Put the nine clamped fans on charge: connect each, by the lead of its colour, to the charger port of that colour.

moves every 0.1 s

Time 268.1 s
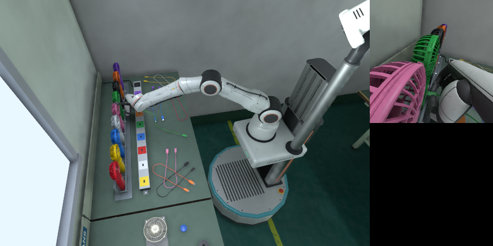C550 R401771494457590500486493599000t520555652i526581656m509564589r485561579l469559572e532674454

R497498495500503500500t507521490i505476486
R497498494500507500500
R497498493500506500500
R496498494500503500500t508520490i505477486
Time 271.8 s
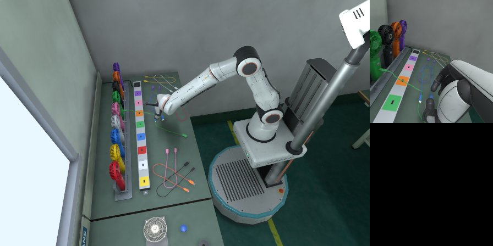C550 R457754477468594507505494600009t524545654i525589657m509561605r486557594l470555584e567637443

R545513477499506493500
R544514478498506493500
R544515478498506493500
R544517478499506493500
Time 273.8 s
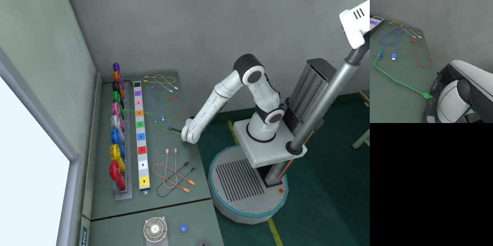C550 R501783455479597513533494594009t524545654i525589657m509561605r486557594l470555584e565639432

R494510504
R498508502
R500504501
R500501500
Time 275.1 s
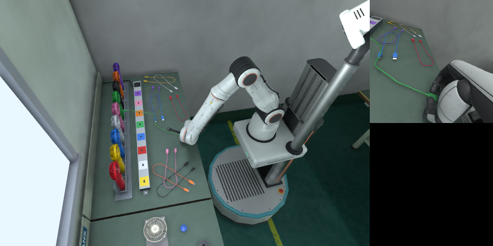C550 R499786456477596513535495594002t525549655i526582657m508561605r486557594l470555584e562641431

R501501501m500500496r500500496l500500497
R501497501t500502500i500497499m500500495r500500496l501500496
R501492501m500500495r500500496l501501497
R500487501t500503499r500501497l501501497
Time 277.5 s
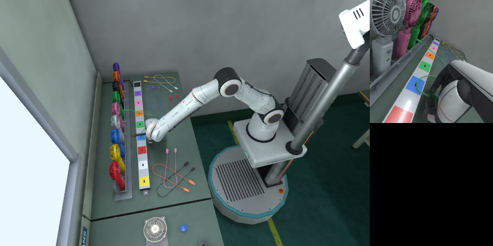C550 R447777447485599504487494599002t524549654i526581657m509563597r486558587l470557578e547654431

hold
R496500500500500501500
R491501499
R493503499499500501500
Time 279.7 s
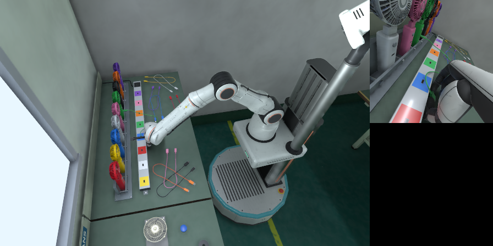C550 R443784446483599503487495599004t524548654i526583657m509563597r486558587l470557578e543659430

R501499500
Rt501504500i500497499m500499508r500499506l501499506
Rt501506499i501495498m500499504r500500503l501499503
Rt501508498i501493497m500500498r500501497l500501498
Rm500500495r500500496l501501496
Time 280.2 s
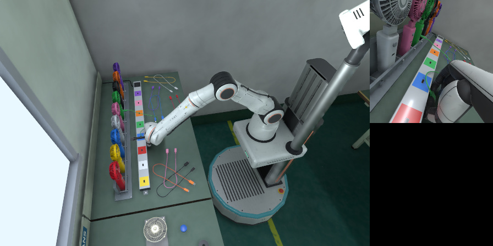C550 R444784446483599503487495599001t524549654i526582656m509562600r486558589l470556581e543659430

Rm500500496r500500496l501501497
Rm500500496r499501496l501501497
Rm500500496r499501496l500501497
Rm500500496r500501496l500501497
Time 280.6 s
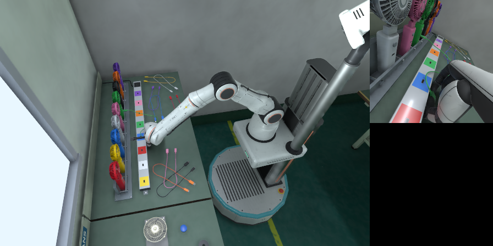C550 R444784446483599503487495599001t524550655i526582656m509562594r486558583l470558576e543659430

Rm500501496r500501497l500501497
hold
R502499501m500502498r499502498l500501498
R503497501
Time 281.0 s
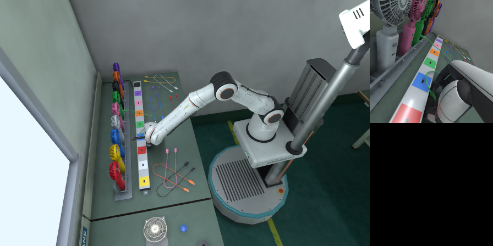C550 R444784446483599503487495599002t524550655i526582656m509563590r486559580l469559573e543659430

R504494501
R506489501
R507483502
R506478505500500501500
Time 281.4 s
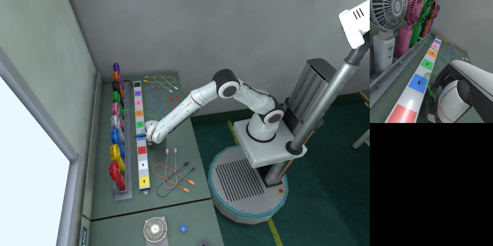C550 R445781446483598503487495599002t524550655i526582656m509564590r485560580l469559572e546655431

R503474510500500504500
R499476515498501509500
R495481519497501513500
R492485521497501516500
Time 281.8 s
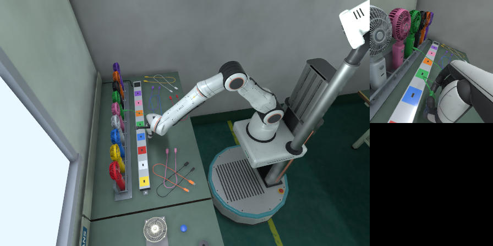C550 R444770452471596501488496599002t524550655i526582656m509564590r485560580l469559572e552648435

R490488520497501518500t501507497i501493497m500500499r500501499
R489490520497501518500t501509496i502492496
R488492520497500518500t501510495i502490495
R489494520497500517500t501512495i502489495
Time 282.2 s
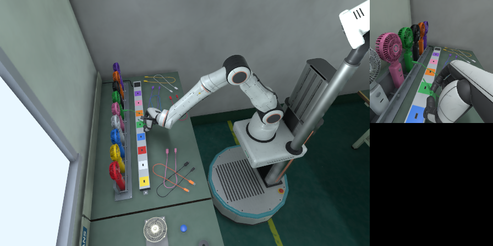C550 R438765461447585496490498599002t524550654i526582656m509564589r486561579l469560572e556645440

R489497518497501516500t502513494i502487494
R489498517497501515500t502514494i502486493
R489500516497501514500
R489502514498501513500
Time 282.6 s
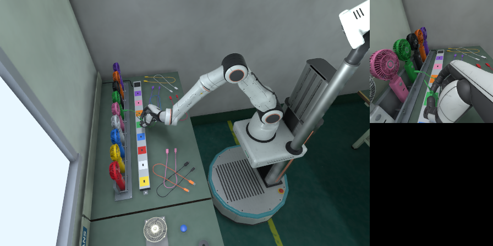C550 R431764468430571493491501600001t524550654i526581656m509564589r486561579l469559572e554646444

R490506513498501511500
R491509510498500509500
R492512508
R494511505500500502500
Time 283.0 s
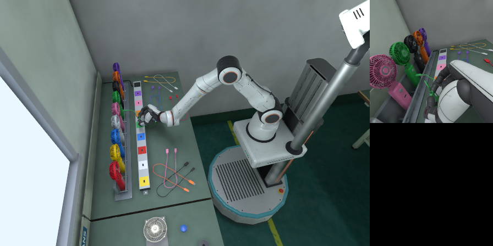C550 R427767473422562491491503600001t524550654i526581656m509564589r486561579l469559572e549651446

R497505502t502512495i502488494
Rt502511495i502490495
Rt501506497i501494497
hold
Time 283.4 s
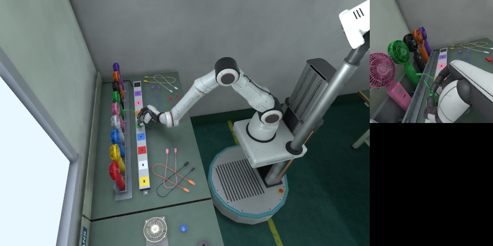C550 R426769473422562491491502600002t524550654i526582656m509564589r486561579l469559572e547652446

R501503500501501501500
R500509500502502502500
R500511500502502502500t501507497
R500508500t501506498
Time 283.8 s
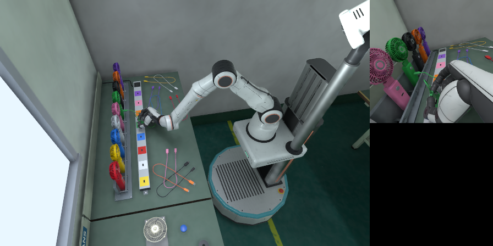C550 R425772473421560494493500600002t524550654i526582656m509564589r486561579l469559572e545655445

R501505501
R503504501t501507498
R502502501
R498500499
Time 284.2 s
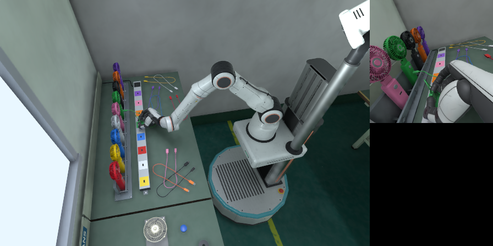C550 R426774474420560494493500600002t524550654i526582656m509564589r486561579l469559572e543656445

R498500499
R503500501
R504501501
R500501499
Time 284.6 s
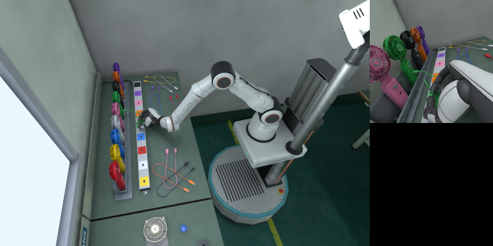C550 R426774474420560494493500600002t524550654i526582656m509564589r486561579l469559572e543657445

hold
R501501501
R503502502t501509496i501492496
R502502500t502510496i502490496
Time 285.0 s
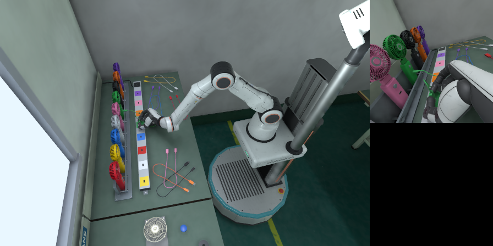C550 R426775474420560494493500600002t524550654i526581656m509564589r486561579l469559572e543657445

Rt501512495i502489495
Rt501513495i502488494
Rt502514494i503487493
Rt502515494i503486493
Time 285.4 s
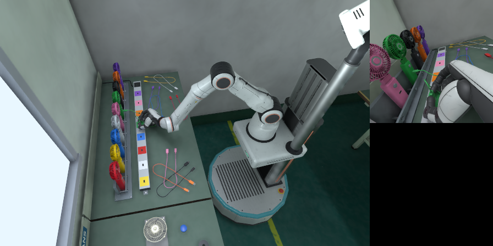C550 R426775473420560494493500600001t524550654i526581656m509564589r486561579l469559572e543657445

hold
hold
hold
hold
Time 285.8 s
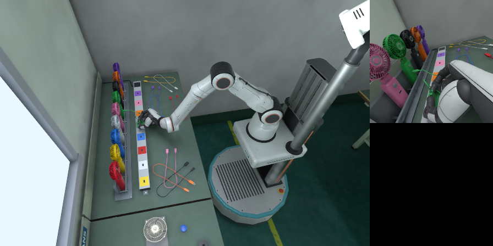C550 R426775473420560494493500600001t524551654i527582657m509564589r486561579l469559572e543657445

hold
hold
hold
hold
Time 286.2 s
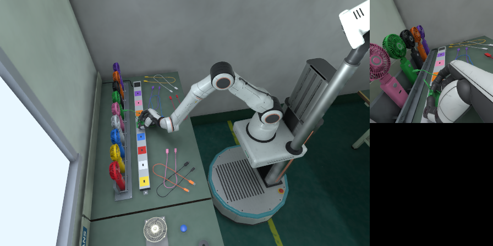C550 R426775473420560494493500600001t524551654i527582657m509564589r486561579l469559572e543657445

hold
Rt501510496i501490495
Rt501509496
Rt501511496i501489495
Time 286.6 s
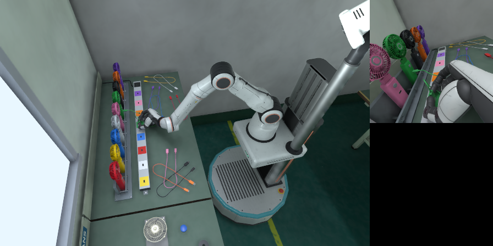C550 R426775473420560494493500600001t524550654i526582657m509564589r486561579l469559572e543657445

Rt502512495i502488494
Rt502514494i503486493
Rt502515493i503485492
hold
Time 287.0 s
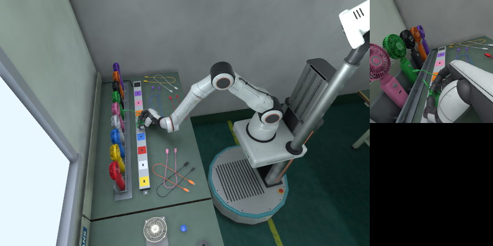C550 R426775473420560494493500600001t524551654i527581657m509564589r486561579l469559572e543657445

hold
hold
hold
hold
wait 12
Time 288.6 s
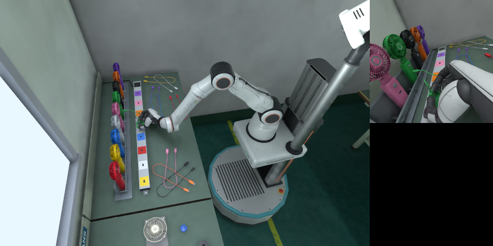C550 R426775474420560494493500600001t524550654i526581656m509564589r486561579l469559572e543657445

hold
hold
hold
hold
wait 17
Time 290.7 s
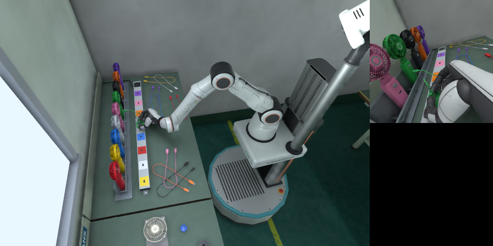C550 R426775474420560494493500600001t523550654i526581656m509564589r486561579l469559572e543657445

hold
hold
hold
hold
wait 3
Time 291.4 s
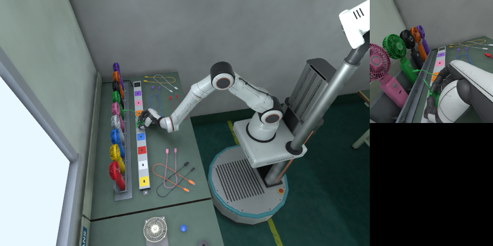C550 R426775474420560494493500600001t523550654i526581656m509564589r486561579l469559572e543657445

hold
hold
hold
hold
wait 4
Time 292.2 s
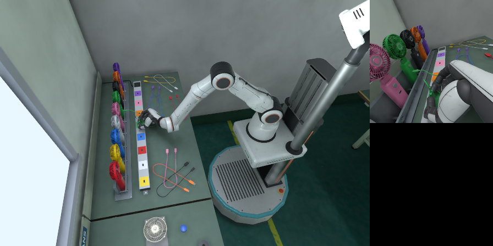C550 R426775474420560494493500600001t523550654i526581656m509564589r486561579l469559572e543657445

R501501500t503517492i503484491
R501502500t503520490i503481489
R501503500
R501503500t504520490
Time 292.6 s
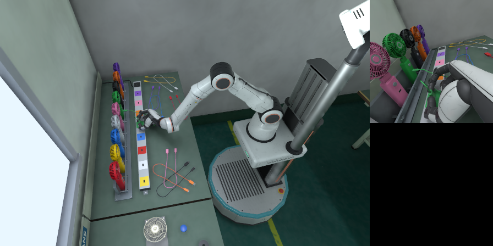C550 R426776473420560494493500600000t522551654i534579656m509564589r486561579l469559572e542658445

R501503501i495483490
R501504501
R502505501i493485491
R502505501
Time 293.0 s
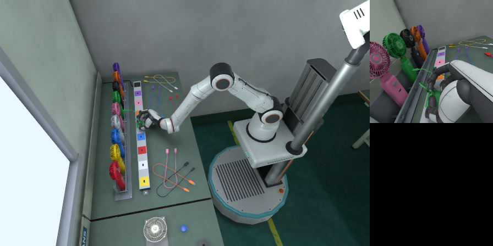C550 R426776473420560495493499600000t521552653i536579655m509564589r486561579l469559572e542658445

R502507501
R502508501i500480489
hold
R501503500500500500500
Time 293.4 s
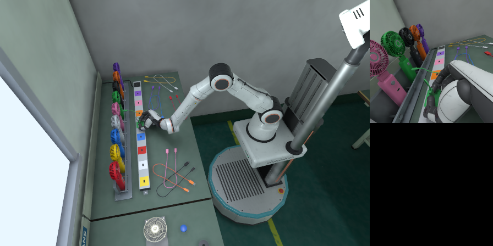C550 R426778473420560495493500600000t525552653i526582657m509564589r486561579l469559572e541659445

R502502500
hold
hold
hold
hold
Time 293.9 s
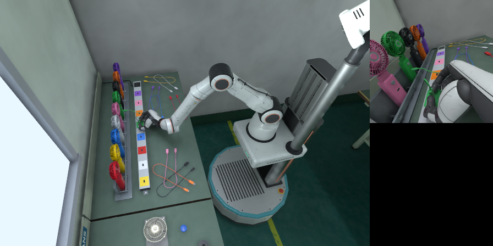C550 R426778473420560495493499600000t525552653i526582657m509564589r486561579l469559572e541659445

hold
hold
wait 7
R502503499
R502504499
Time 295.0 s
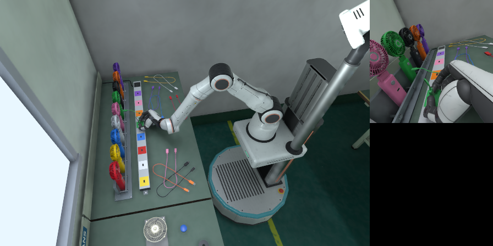C550 R426778474420560495493499600000t525552653i526582657m509564589r486561579l469559572e541659445

R502504499
R502505499
hold
hold
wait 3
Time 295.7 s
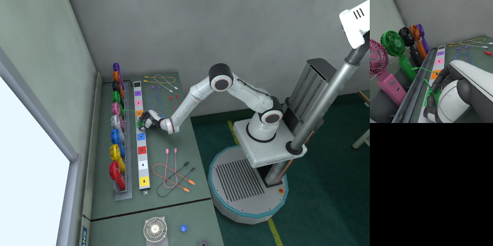C550 R426778473420560495493499600000t525552653i526582657m509564589r486561579l469559572e541659445

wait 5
R502502499i504481489
R503500499t502512495i503487493m500499504r500499502l501499502
R503499499t500501499i500499497m500499508r500498505l501497507
Rt500494501i499506499m500498514r500497512l502495508
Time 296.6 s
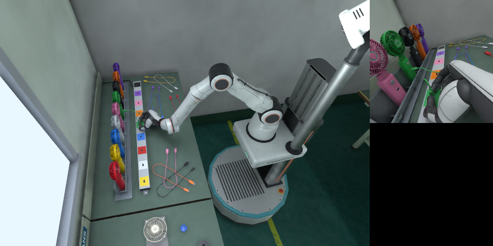C550 R426778473420560495493499600000t525551653i526583657m509563593r486560582l469558574e541659445

R503499499t500493502i499506500m500499512r500498507l501498509
R504498499t500493502i499506501
R505497500t499494501m500500503r500500503l500501504
R507495501
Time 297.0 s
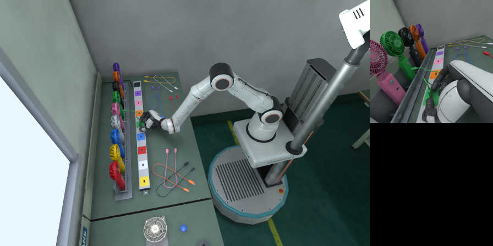C550 R427778473420560495493500600011t525544655i525590657m509562605r486558590l470556583e542658445

R511492501t500501500i500499500r500500503
R515489501t500502500r500500502
R520486501r500499502
R523483501
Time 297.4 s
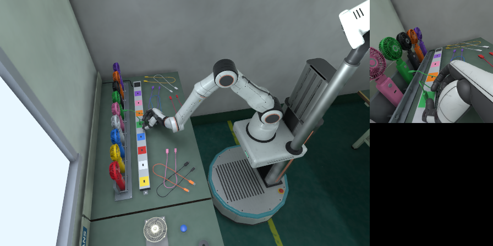C550 R434774474420560495493500600010t524544655i525589657m509561605r486557593l470556585e547653445

R526482501
R527482502
R517489501
hold
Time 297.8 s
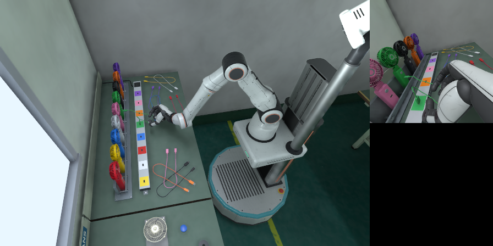C550 R444767474420560495493499600010t524544655i525589657m509561605r486557594l470556585e555645445

R500500500
hold
R499499500t500498500i500502500
R488502501500500499500
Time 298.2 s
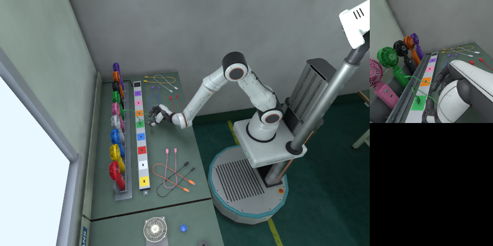C550 R444767474420560495493499600010t524544655i525589657m509561605r486557594l470556585e555645446

R476505501500499498500
R471506502500499498500
R472505501500499498500
R479505500
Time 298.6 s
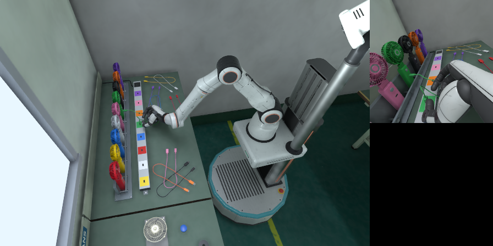C550 R431770475422563494492500600013t524542655i525591657m509561605r486557594l470556585e549651446

R486504499
R492502499
R495500499
R498499500
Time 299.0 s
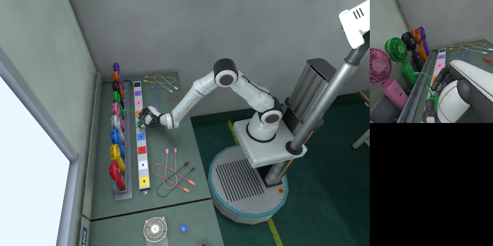C550 R427772474422563494492500600013t524542655i525591657m509561605r486557594l470556585e546654446

hold
hold
Rt500506500i500494500
hold
Ri501494500
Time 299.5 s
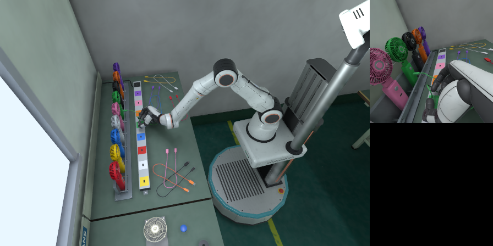C550 R426771474422563494491500600007t524547655i525587657m509561605r486557594l470556585e546654446

Rt500502500i501494500
Rt500501500i501494500
Rt500502500i500494500
Rt500503500i501494500
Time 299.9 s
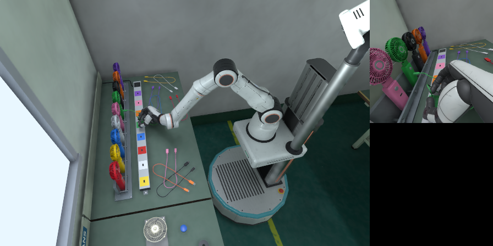C550 R426771474422563494491500600001t524549655i526581657m509561605r486557594l470556585e546654446

Rt500500499i500497499
Rt501507496i502492495m500501499r500501498l500500498
Rt502515492i503486490m500500496r500500496l501500496
Rt503522489i504481487m500500495r500500496
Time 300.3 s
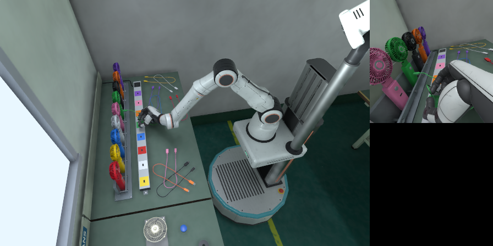C550 R426772474422563493491500600001t525548655i527579657m509562603r486557592l470556583e546654446

Rm500500495r500500496l501501496
R500498500t502523489i503479487m500500495r500500496l501501496
R499498498m500500496r500500496
R499499498m500500496r500501496l500501497
